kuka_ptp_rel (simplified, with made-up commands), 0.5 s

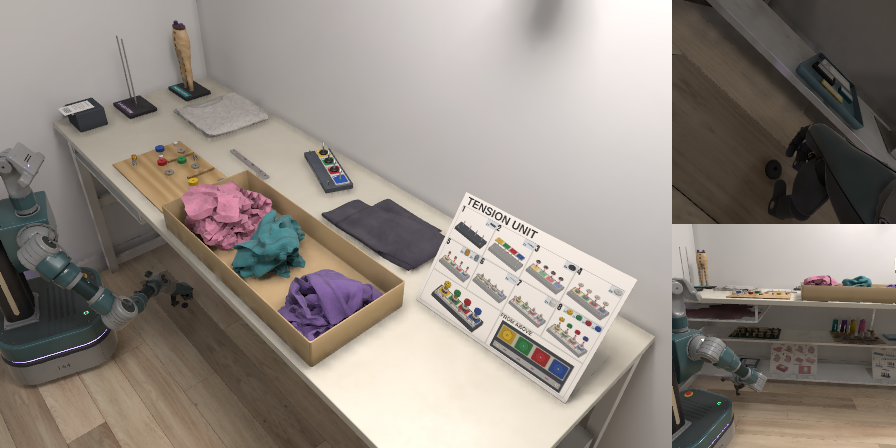R joints 36 24 -80 80 12 -43 54, 494 22 31, -1 0 -100, 91 42 -1, 21, tips 16 21 106, 17 71 107, 6 44 74, -10 41 66, -21 39 59. Torso joints 107. Base. Camera 366 -1907 1827, 33 73 -60, 91 -41 0

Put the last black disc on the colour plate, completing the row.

PTP_REL {A1 -2.49, A2 -2.61, A3 2.31, A4 -3.74, A5 -4.38, A6 -0.93, A7 4.43}
GRIP(21.1)
SET_thumb({thumb_x 0.3, thumb_y 2.4, thumb_z 0.1})
